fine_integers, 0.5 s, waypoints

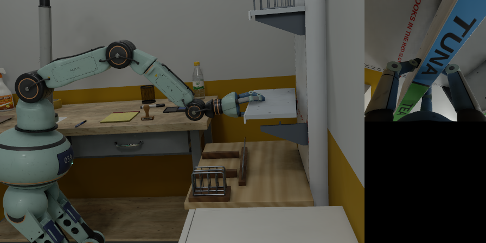R 850 1 1007, 100 -3 7, -7 -6 100, 6, tips 0 -16 145, 4 7 141, -2 8 140. Base. Camera 829 -1642 1337, -17 96 -23, 98 15 -9
85003,115,100668,12107,11073,12699,573,0,-1627,14538,412,725,14107,-219,768,14008,0,0,0

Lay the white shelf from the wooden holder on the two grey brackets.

86495,-559,100059,11886,11567,12993,1800,0,1286,12674,-1726,-1009,11991,1621,-914,12174,1,3,0
